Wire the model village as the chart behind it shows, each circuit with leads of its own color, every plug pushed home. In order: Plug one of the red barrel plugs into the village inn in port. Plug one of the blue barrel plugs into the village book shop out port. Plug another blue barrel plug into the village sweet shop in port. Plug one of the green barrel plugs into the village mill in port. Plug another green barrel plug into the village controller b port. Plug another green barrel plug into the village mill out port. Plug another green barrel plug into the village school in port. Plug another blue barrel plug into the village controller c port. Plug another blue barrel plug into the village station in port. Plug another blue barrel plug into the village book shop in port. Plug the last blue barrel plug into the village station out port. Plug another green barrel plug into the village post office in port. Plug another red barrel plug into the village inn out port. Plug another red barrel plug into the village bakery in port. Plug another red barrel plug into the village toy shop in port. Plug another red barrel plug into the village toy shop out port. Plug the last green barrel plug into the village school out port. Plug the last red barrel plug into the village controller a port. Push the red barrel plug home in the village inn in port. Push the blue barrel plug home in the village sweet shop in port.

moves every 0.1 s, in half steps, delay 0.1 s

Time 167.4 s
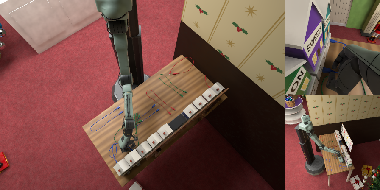C567 R461863293538587470415520452002t522541629i524571631m508552590r487549579e457801414

Rt500503500i501495500
Rt500498500i500495500
Rt500501499i500498499
Rt501508495i501492495m500500497r500500498
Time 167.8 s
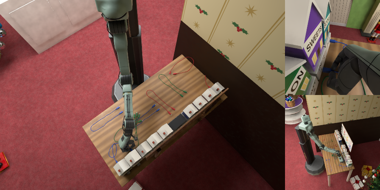C567 R461863293538587470415520452000t522541629i524567632m508552590r487549579e457801414

Rt503516492i503488492m500499496r500500496
R502500500t503517491i503486491
Rt502513493i502488492m500500496r500500497
Rt502515492i500486491m500500496r500500497
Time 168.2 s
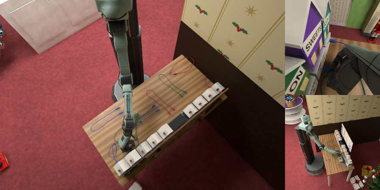C567 R461864293538587470415520452000t522542629i527567631m508551586r487549576e457801414

Rt503516491i502485490m500500496r500500497
Rt503515492i501486491m500500496r500500497
R507494496t503517491i496485490m500500496r500501497
R509492496t505517490i498484489m500500496r500501497
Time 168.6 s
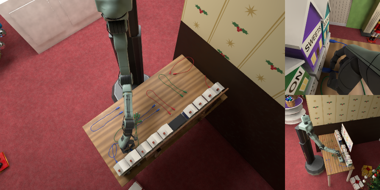C567 R461863293538587470415520452000t521542629i530567631m508552581r487549573e457801414

Rm500501497r500501497
Rr500501497
Rm500502498
hold
